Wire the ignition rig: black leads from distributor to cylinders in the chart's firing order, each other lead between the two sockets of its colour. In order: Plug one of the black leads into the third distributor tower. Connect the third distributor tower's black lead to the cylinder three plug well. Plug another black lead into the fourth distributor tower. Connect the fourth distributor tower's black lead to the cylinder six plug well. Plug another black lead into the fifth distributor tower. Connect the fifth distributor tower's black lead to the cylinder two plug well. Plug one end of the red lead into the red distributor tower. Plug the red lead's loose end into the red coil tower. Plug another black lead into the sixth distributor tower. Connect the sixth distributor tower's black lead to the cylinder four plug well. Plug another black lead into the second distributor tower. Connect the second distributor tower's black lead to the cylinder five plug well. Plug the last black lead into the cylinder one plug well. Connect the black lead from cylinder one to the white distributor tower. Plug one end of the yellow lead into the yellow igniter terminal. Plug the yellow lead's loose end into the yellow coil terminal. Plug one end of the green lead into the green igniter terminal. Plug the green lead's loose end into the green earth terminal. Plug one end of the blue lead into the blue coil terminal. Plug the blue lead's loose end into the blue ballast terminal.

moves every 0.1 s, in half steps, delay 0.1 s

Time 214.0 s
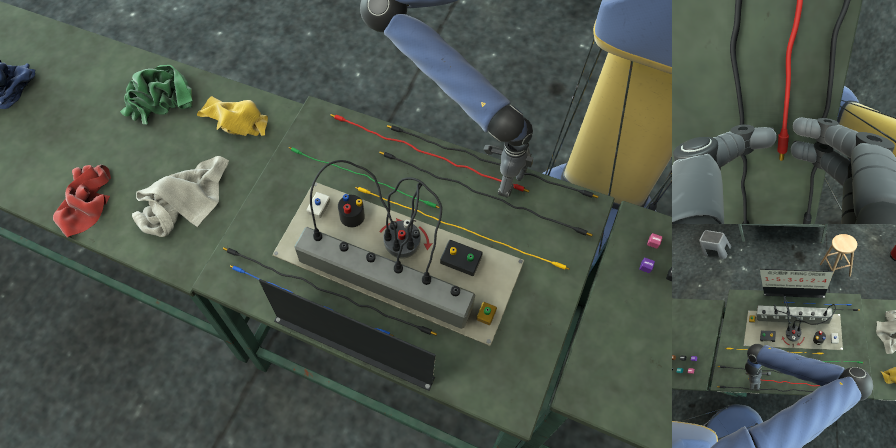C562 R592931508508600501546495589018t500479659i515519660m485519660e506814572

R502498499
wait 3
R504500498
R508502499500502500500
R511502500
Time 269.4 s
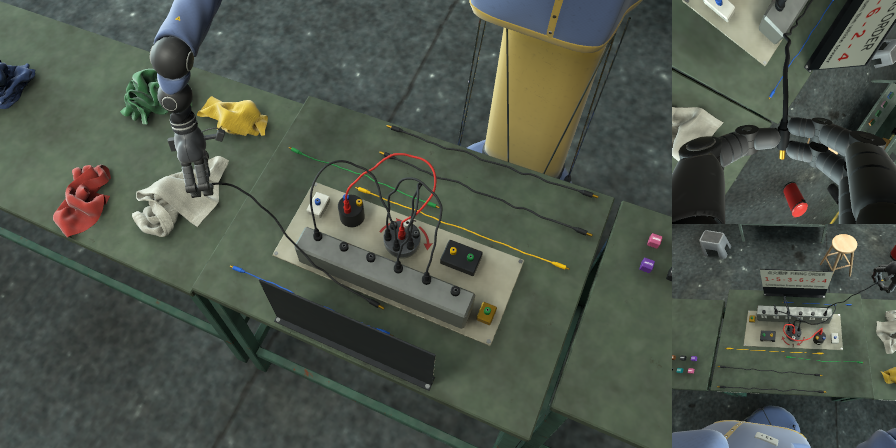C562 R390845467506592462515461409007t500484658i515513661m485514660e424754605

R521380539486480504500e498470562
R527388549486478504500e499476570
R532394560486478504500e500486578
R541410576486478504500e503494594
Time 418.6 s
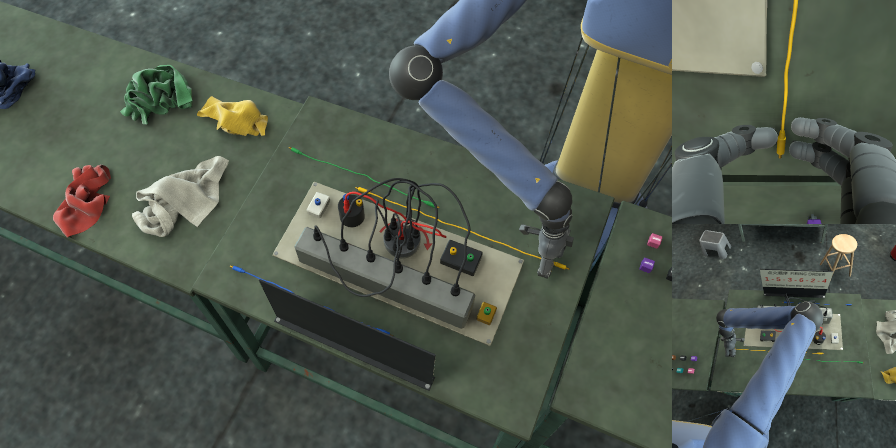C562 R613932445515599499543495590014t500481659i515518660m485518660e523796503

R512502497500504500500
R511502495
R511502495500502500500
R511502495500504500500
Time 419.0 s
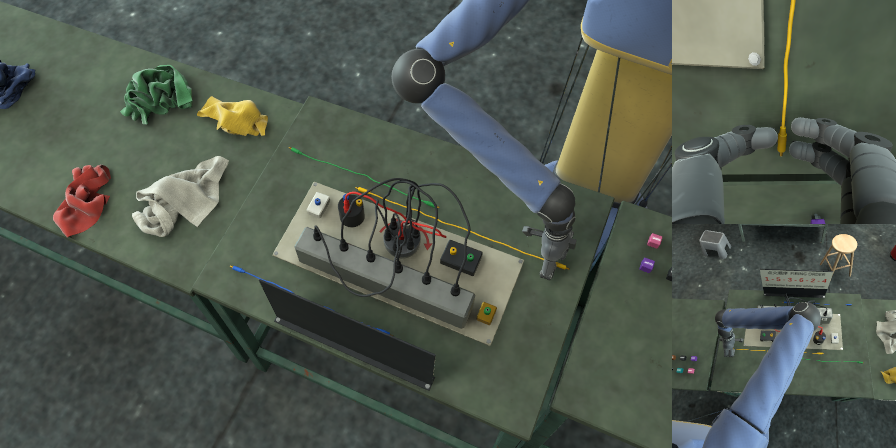C562 R615933444515599499545494589014t500481659i515518660m485518660e525798501

R511502495
R510502498
R510504498e506500493
R510506498
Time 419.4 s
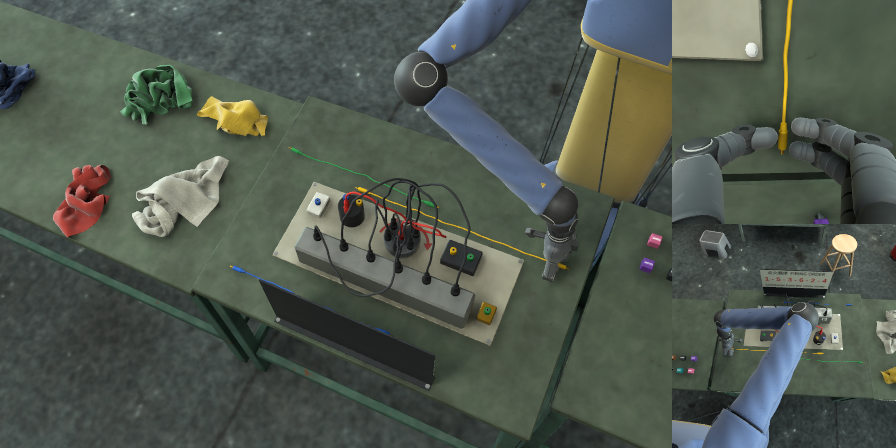C562 R617934443515599499546494589014t500481659i515518660m485518660e526799500

R510506498
R508506499
R508506499
R508506499
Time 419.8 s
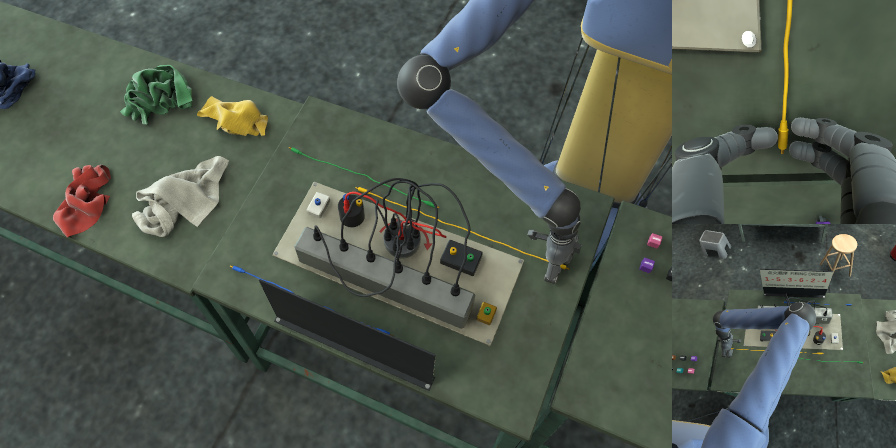C562 R618936443515599499546494589014t500481659i515517660m485518660e528800499

R503498501
hold
hold
hold
hold
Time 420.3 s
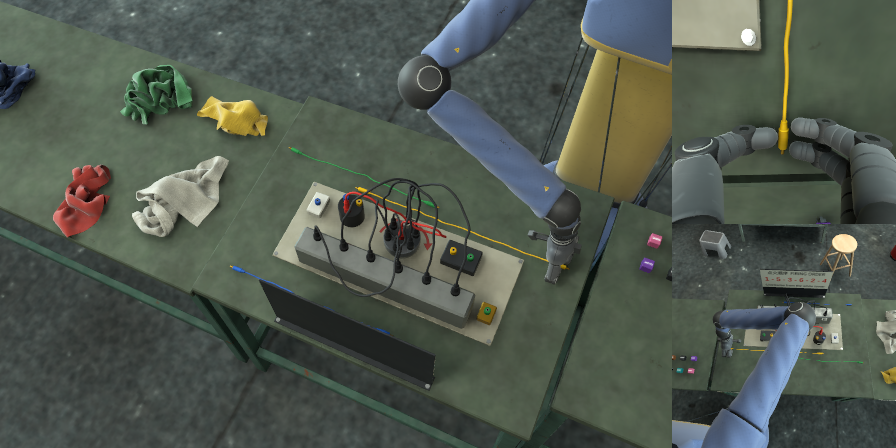C562 R618936443515599499546494589014t500481658i515517659m485518660e528800499

hold
Ri500501501
R503500501
hold
R503502501
hold
Ri500501502
hold
Rt500504500i500497501m500496500
R503500501t500505500i500496501m500495500
Ri500496501m500495500
Rt500499500i500496501m500495500
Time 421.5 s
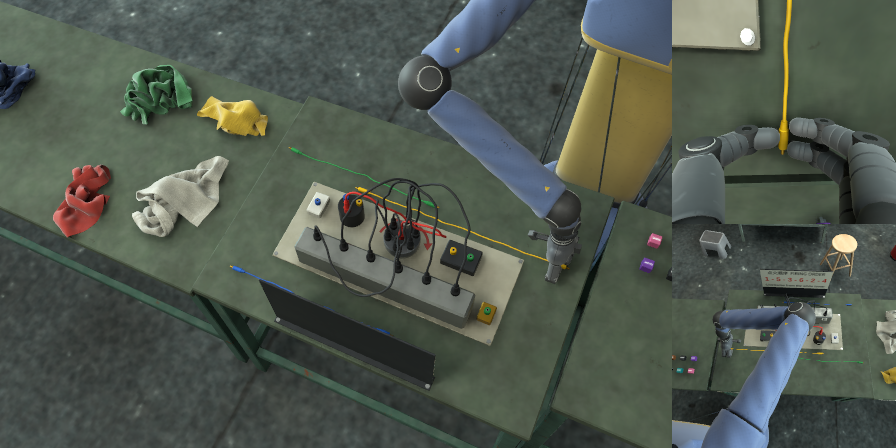C562 R618936443515599499546494589007t500485658i515514659m485514660e528800499

Ri500496501m500499500
Rt500499500i500501501
Rt500504498i500501500m500499499
Ri500500499m500498498
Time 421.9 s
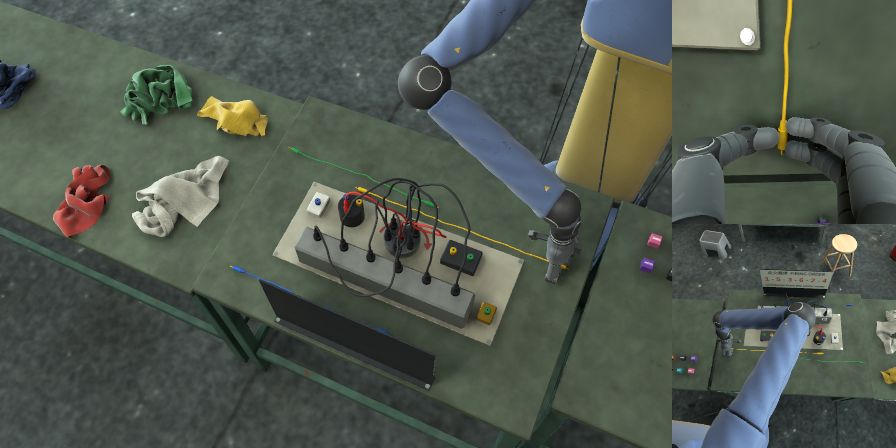C562 R618936443515599499546494589006t500483658i515512659m485513660e528800499

Rm500497499
hold
Rt500502499
hold
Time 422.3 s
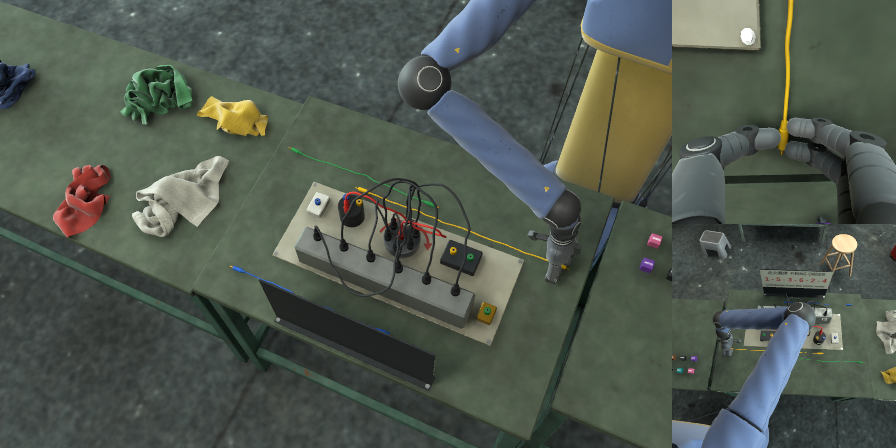C562 R618936443515599499546494589005t500485658i515512659m485512660e528800499

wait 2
R503478501
R503454501498502501500
R507432501498508501500
R515416505497520499500
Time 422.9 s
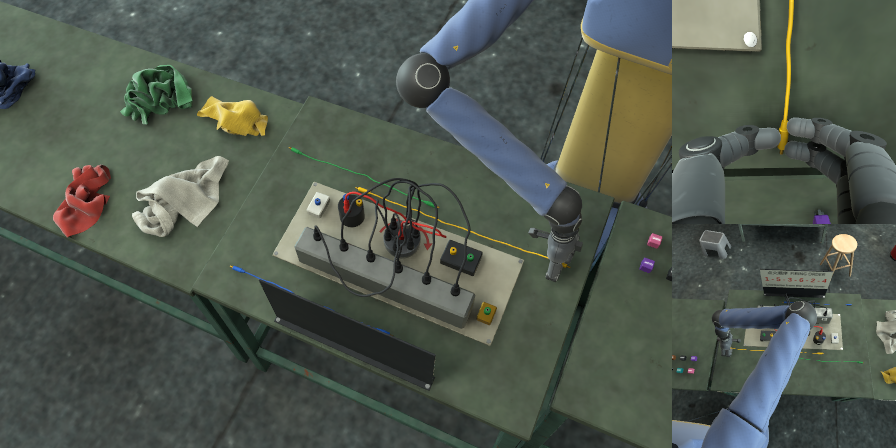C562 R618930443515599497547495588005t500484658i515512659m485512660e525795500

R525400509495538498500e481458512
R535390511494554496500e479454513
R537392515492566492500
R531402517490572491500
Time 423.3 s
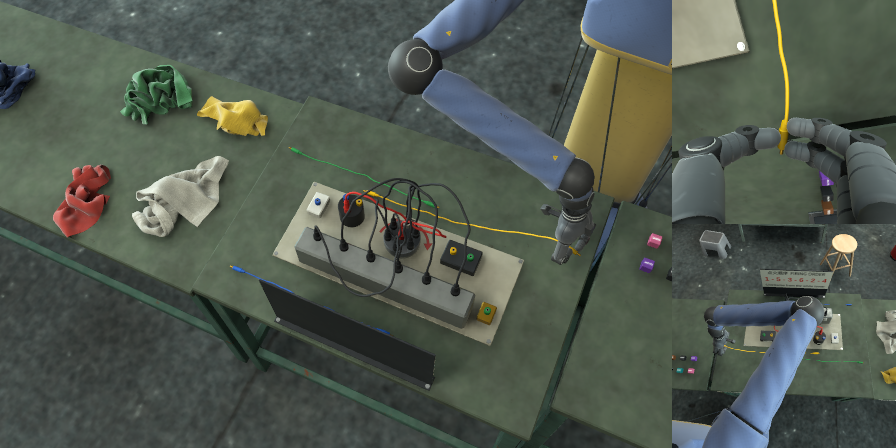C562 R624908445515598488573497568005t500484658i515513659m485512660e521786503

R510424519488572488500
R491446519489572483500
R474464522489572479500e450512578
R464476524485572476500e447522594
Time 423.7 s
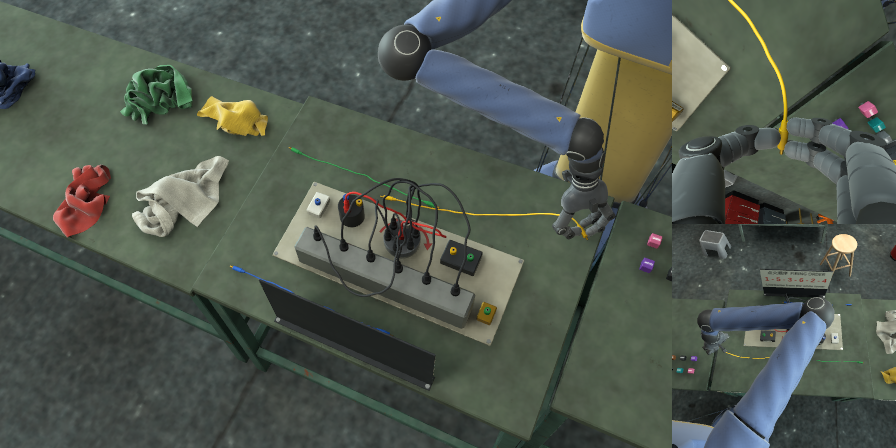C562 R624893448514595472598491520005t500484658i515513659m485512660e513786514

R456486525485568474500e442534614
R451494523486566471500e442542629
R447500523486564467500e444546650
R443506524485562465500e448544663
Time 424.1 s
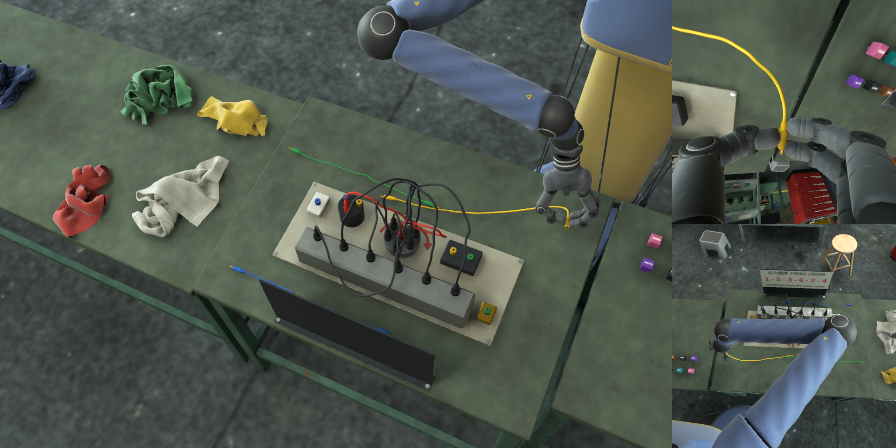C562 R613890453514588454591470471005t500484658i515513659m485512660e502794539

R438510524484560463500e456538673
R438510522484558461500e467538679
R435512521482556458500e479538687
R435512521480554454500e490532682
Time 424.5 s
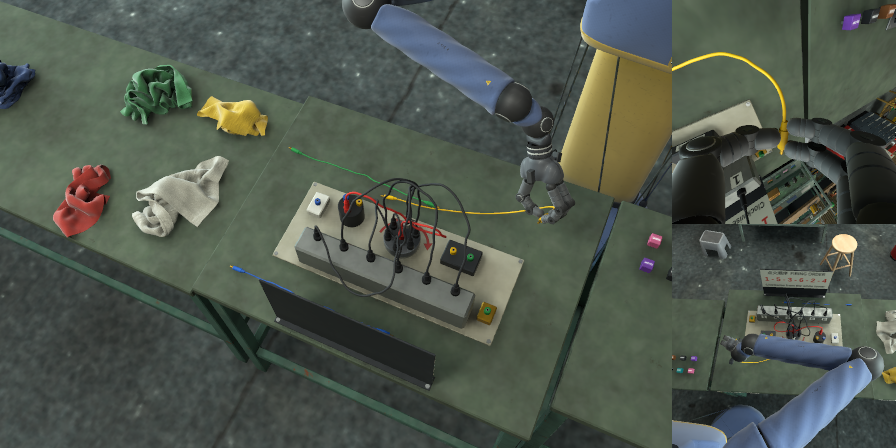C562 R599892457513578439557444440005t500484658i515513659m485512660e495801574

R432512520481554450500
R432516518480552448500
R435516515479548446500
R436516512478544444500
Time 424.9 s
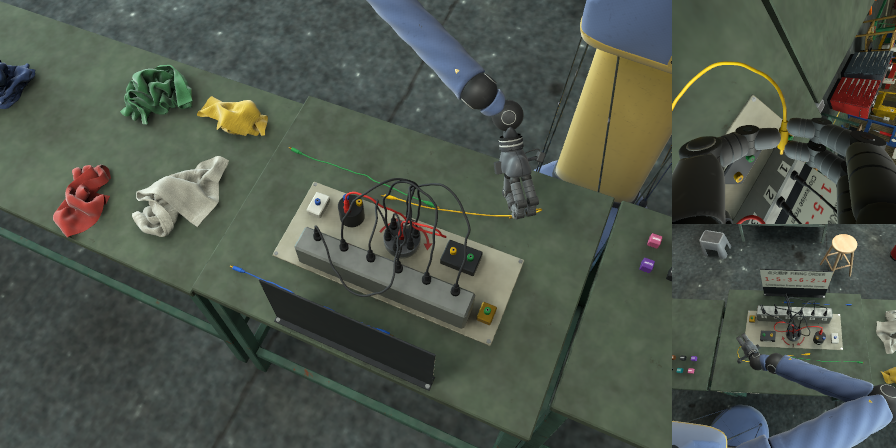C562 R584895461513565425505424435005t500484658i515513659m485512660e496806604

R437518511480542443500
R439520509479540441500e513508555
R441520505478536438500
R442520503478532438500
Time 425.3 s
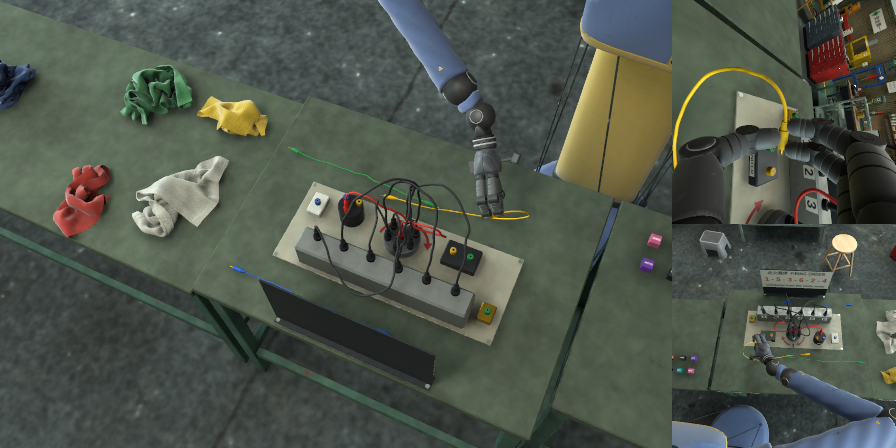C562 R569899463512548413452426453005t500484658i515513659m485512660e499808616

R444524502479530435500
R445522499478528433500
R448524494480524432500e512538497
R448526490481518434500
